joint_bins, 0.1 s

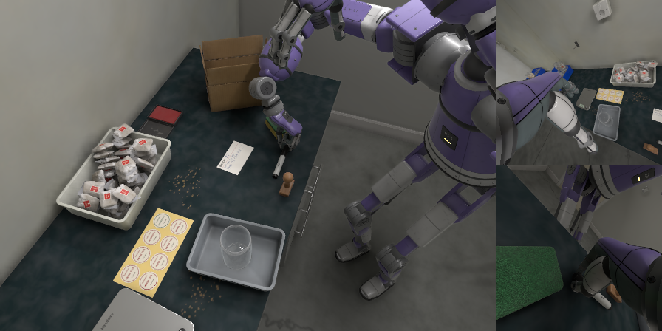R joints 95 79 -101 102 122 -64 -133, 334 -303 16, 19 18 -97, -68 73 0, 4, tips 15 32 124, 16 60 125, 6 44 67, -10 41 58. L joints 161 1 -73 61 -94 107 -119, 479 -73 587, 0 0 -100, -100 0 0, 96, tips 15 12 123, 21 -106 124, 4 -106 125, -13 -107 122. Torso joints 402. Camera 767 318 901, -26 -55 -80, -90 43 -1

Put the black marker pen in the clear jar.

129 129 130 128 132 124 132 0 128 128 128 128 128 128 128 128 128 128 128 128 128 128 128 128 128 128 128 255 128 128 128 128 128 128 128 128 128 128 128 128 128
